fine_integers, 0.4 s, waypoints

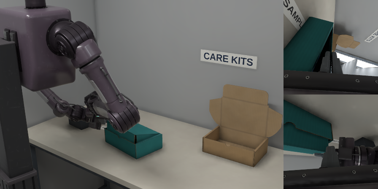R 371 109 131, 48 44 -76, -67 75 1, 0. L 466 130 100, 74 -64 -22, 27 -2 96, 4. Base. Camera -509 -1260 832, 60 73 -33, 77 -64 -3
37143,10912,13081,-8747,23084,3381,0,46573,12998,9955,15861,8892,4935,366,0,0,0

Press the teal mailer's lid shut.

42611,5002,14394,-7364,24925,2196,31,46423,13083,9928,15779,8939,4842,1966,6,2,1
